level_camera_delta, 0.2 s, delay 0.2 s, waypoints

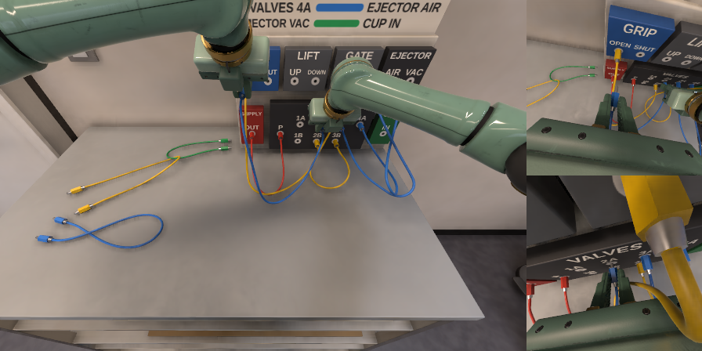R 166 348 522, 0 83 56, 100 0 0, 13. L -42 199 429, 5 81 58, 100 0 -9, 13. Base. Head 0 46. Camera 1288, 0 72 69, 100 0 0

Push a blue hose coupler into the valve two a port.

R500500511501500500487 L500500500500501499488 B500500500 E500495
